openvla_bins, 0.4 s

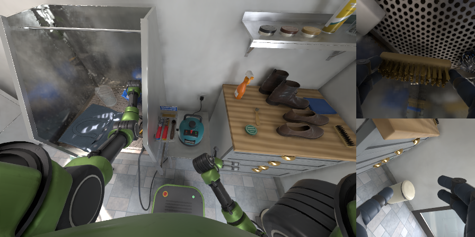R 304 260 674, 94 19 27, 31 -16 -94, 66, tips 0 -42 145, 12 41 146, -12 40 146. L -236 -203 1003, 43 22 87, -72 -51 48, 95, tips 0 55 145, 12 -57 147, -12 -56 147. Base. Head 5 55. Camera 1603, 0 -57 -82

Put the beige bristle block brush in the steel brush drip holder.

128 128 128 128 128 128 134 128 128 128 128 128 128 128 128 128 118 99 97 109 138 129 162 128 128 128 128 128 128 128 128 128 128 128 128 128 128
